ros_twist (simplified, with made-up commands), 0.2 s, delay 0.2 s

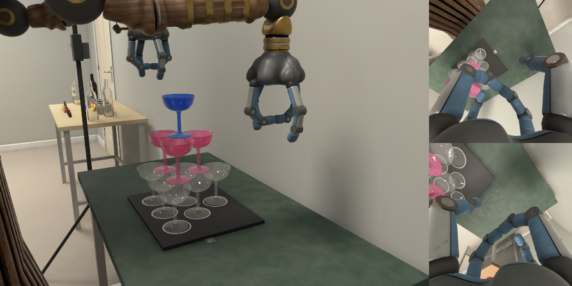R 584 -303 298, 0 0 -100, 0 -100 0, 115, tips 0 -67 179, 8 0 149, 0 67 179, -8 0 148. L 445 198 407, 0 0 -100, -13 99 0, 115, tips 0 67 179, 8 0 148, 0 -67 179, -8 0 149. Base. Camera 78 -973 486, 44 86 -26, 89 -46 -1

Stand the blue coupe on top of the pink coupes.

right_twist: {linear: {x: 0.000, y: 0.000, z: 0.000}, angular: {x: 0.00, y: 0.00, z: 0.00}}
right_gripper: {position: 0.114}
right_thumb: {thumb_x: 0.000, thumb_y: 0.000, thumb_z: 0.000}
right_index: {index_x: 0.000, index_y: 0.000, index_z: 0.000}
right_middle: {middle_x: 0.000, middle_y: 0.000, middle_z: 0.000}
right_ring: {ring_x: 0.000, ring_y: 0.000, ring_z: 0.000}
left_twist: {linear: {x: 0.000, y: 0.000, z: 0.000}, angular: {x: 0.00, y: 0.00, z: 0.00}}
left_gripper: {position: 0.193}
left_thumb: {thumb_x: 0.000, thumb_y: 0.121, thumb_z: -0.014}
left_index: {index_x: 0.268, index_y: 0.000, index_z: 0.028}
left_middle: {middle_x: 0.000, middle_y: -0.107, middle_z: -0.008}
left_ring: {ring_x: -0.272, ring_y: 0.000, ring_z: 0.031}
cmd_vel: {linear: {x: 0.000, y: 0.000}, angular: {z: 0.00}}
